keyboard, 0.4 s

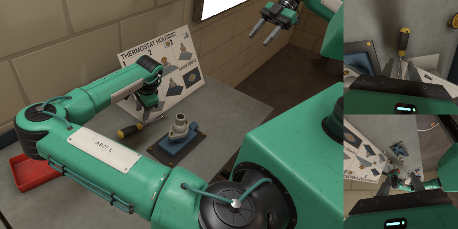R 330 374 827, -59 70 -40, 56 -1 -83, 56. L -72 637 703, -12 99 11, -55 -16 82, 42. Base. Camera 738, 4 67 74, 100 -6 0

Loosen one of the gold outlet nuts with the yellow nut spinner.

L> f9 w2 q1
